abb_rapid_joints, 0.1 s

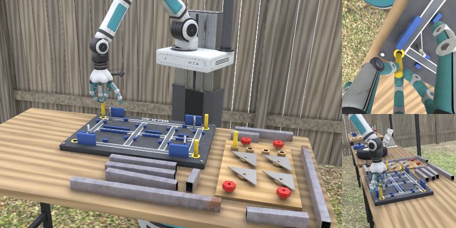R joints 17 34 112 0 33 -20, 527 -140 90, 0 0 -100, 100 5 0, 9, tips 0 -12 144, 89 -29 145, 7 10 145, -8 10 145, -100 -33 140. Torso joints 796. Base. Camera 1562 1016 597, -76 -55 -35, -59 80 2
MoveAbsJ [16.8,34.4,112.3,0.2,33.3,-20.0], vmax, fine, tool0;
g_MoveTo 9.0;
Set_thumb [0.0,-12.3,144.4];
Set_index [88.6,-28.9,144.9];
Set_middle [7.3,9.9,145.0];
Set_ring [-7.5,10.4,144.9];
Set_little [-99.9,-32.7,140.0];
Set_torso [796.4];
Set_base [0.0,0.0,0.0];

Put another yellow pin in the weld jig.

MoveAbsJ [17.1,34.9,112.3,1.1,32.4,-21.0], vmax, fine, tool0;
g_MoveTo 11.1;
Set_thumb [0.0,14.4,123.5];
Set_index [88.6,-29.1,144.8];
Set_middle [-7.1,-12.8,125.0];
Set_ring [7.3,-9.7,126.8];
Set_little [-99.8,-32.8,140.0];
